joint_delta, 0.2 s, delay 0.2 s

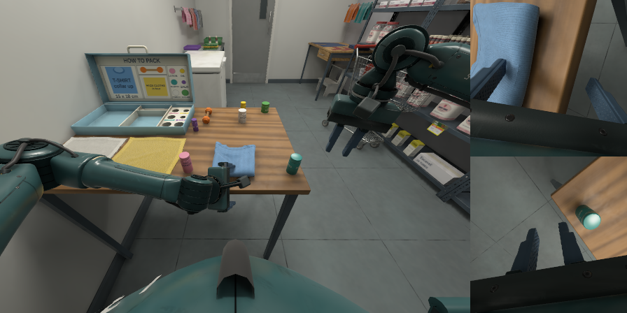R joints 103 58 -85 107 -75 102 -104, 421 -259 159, -2 5 -100, 41 91 4, 28. L joints 81 32 -105 126 -155 67 14, 436 12 -8, 64 -34 -69, -73 0 -68, 110. Torso joints 274. Base. Head 0 42. Camera 113 0 408, 74 0 -67, 0 -100 0

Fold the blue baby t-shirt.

R501500500499501501500500 L499496488495489495510500 T499 B500500500
